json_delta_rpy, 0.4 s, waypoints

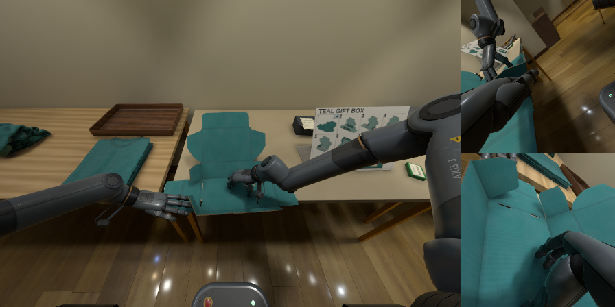R 485 -43 798, 0 -1 -100, 53 85 -1, 68, tips 16 6 124, 28 95 124, 6 86 123, -16 90 121. L 381 247 791, 3 -16 -99, -8 98 -16, 25, tips 58 -103 74, 33 -138 103, 6 -152 102, -22 -143 98. Base. Head 0 45. Camera 128 0 1376, 71 0 -71, 0 -100 0

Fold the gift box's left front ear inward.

{"right": {"position": {"x": -1.8, "y": -4.1, "z": -11.5}, "rotation": {"roll": -1.4, "pitch": 1.1, "yaw": 0.0}, "thumb": {"thumb_x": 0.1, "thumb_y": -0.5, "thumb_z": -0.1}, "index": {"index_x": -1.0, "index_y": -6.9, "index_z": 0.8}, "middle": {"middle_x": 0.0, "middle_y": 3.4, "middle_z": 2.0}, "ring": {"ring_x": -0.4, "ring_y": 0.6, "ring_z": 0.0}}, "left": {"position": {"x": 44.4, "y": -39.3, "z": 9.5}, "rotation": {"roll": -0.1, "pitch": 0.3, "yaw": -5.6}, "grip": 0.27, "thumb": {"thumb_x": -0.7, "thumb_y": -0.5, "thumb_z": -0.3}, "index": {"index_x": 0.2, "index_y": -4.9, "index_z": -6.0}, "middle": {"middle_x": 0.0, "middle_y": -0.7, "middle_z": -0.8}, "ring": {"ring_x": 0.3, "ring_y": -0.7, "ring_z": -0.8}}}
